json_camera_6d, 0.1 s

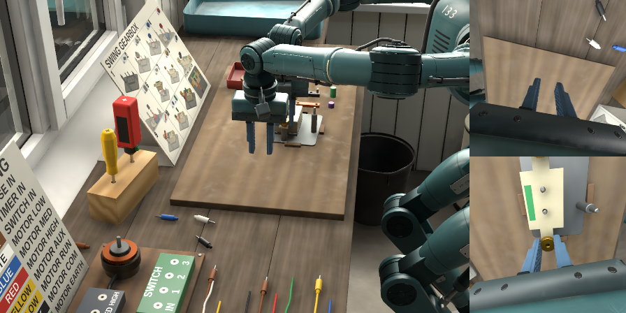R 119 -88 1805, 2 85 53, 100 2 -8, 22. L 55 -20 1581, 3 85 53, -98 -7 18, 27. Base. Camera 973, -2 -84 -54
{"right": {"position": [0.119, -0.088, 1.805], "rotation": [0.079, -0.534, 0.842, 0.997, 0.022, -0.079], "gripper": 0.022}, "left": {"position": [0.055, -0.020, 1.581], "rotation": [-0.188, 0.528, -0.828, -0.982, -0.073, 0.176], "gripper": 0.027}, "base": [0.000, 0.000, 0.000]}

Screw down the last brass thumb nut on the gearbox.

{"right": {"position": [0.119, -0.088, 1.805], "rotation": [0.096, -0.534, 0.840, 0.995, 0.031, -0.093], "gripper": 0.035}, "left": {"position": [0.055, -0.020, 1.582], "rotation": [-0.189, 0.528, -0.828, -0.981, -0.072, 0.178], "gripper": 0.027}, "base": [0.000, 0.000, 0.000]}
